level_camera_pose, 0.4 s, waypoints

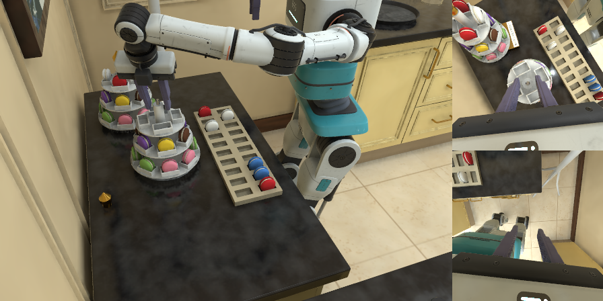R 98 458 1316, 0 100 0, -10 0 99, 50. L -179 512 804, 2 94 34, 100 0 -6, 40. Base. Camera 707, 0 64 77, 100 1 0
R525614579500600500490500599050 L455628451502594534600500494040 B500500500

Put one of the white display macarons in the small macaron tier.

R525615579 L458624460508594532597500477031
